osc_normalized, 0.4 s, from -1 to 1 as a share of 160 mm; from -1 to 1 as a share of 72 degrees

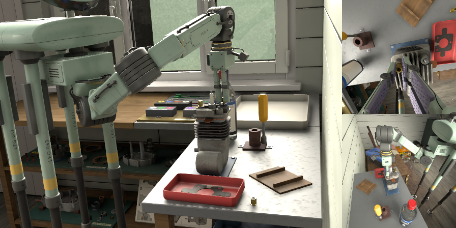R 563 259 234, 0 0 -100, 20 -98 0, 13. Base. Camera 1313 -813 536, -65 71 -26, 75 66 -8

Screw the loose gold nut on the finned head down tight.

[-0.005, -0.016, -0.002, 0.004, 0.000, -0.666, 0.86, 0.000, 0.000, 0.000]
